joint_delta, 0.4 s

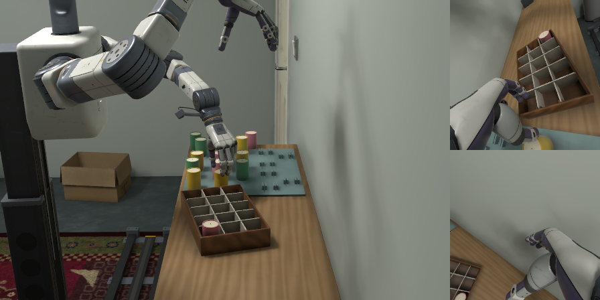R joints 112 52 -67 102 -97 103 -132, 519 -247 549, 0 0 -100, 100 0 0, 96, tips 15 -12 123, 21 106 124, 4 106 125, -13 107 122, -28 104 102. L joints 68 47 -92 114 64 -43 6, 459 75 113, 0 0 -100, -43 90 0, 60, tips 15 -9 124, 24 -84 125, 7 -85 125, -10 -40 66, -21 -39 60. Torso joints 785. Base. Camera 393 -1598 786, 5 94 -34, 100 -6 -2

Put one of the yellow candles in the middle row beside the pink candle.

R499501500500500500499500 L492577495477594540362499t500500500i500500500m500500500r500500500l499500499 B500500500
